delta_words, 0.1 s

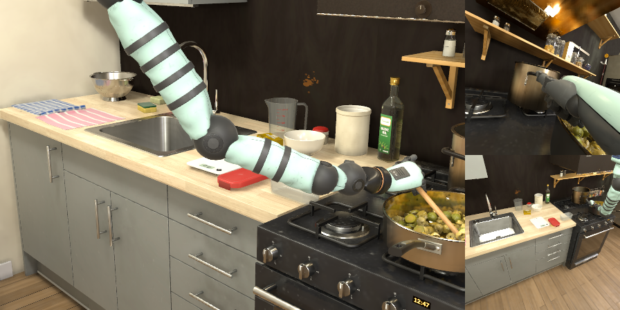R 454 511 1366, 50 70 51, 80 -60 4, 0, tips 65 95 79, 22 46 56, 5 45 54, -12 42 50, -28 43 51. Base. Camera 1530, 0 30 96, 100 0 0

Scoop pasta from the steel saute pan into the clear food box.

R away 1 tipnear 3 tipright 1t500500500i500502499m500502498r500502498l500501499 B500500500
